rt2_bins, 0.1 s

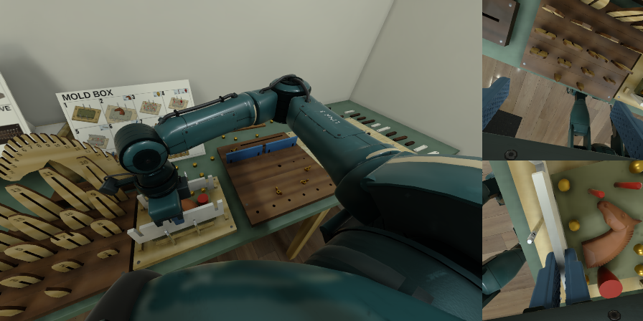R 340 -14 80, 0 0 -100, 99 -17 0, 7. L 438 325 298, 0 0 -100, 0 -100 0, 110. Base. Head -31 43. Camera 100 -43 440, 62 -38 -68, -52 -85 0

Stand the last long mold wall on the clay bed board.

0 128 128 128 128 128 128 255 128 128 128 128 128 128 0 128 128 128 128 128
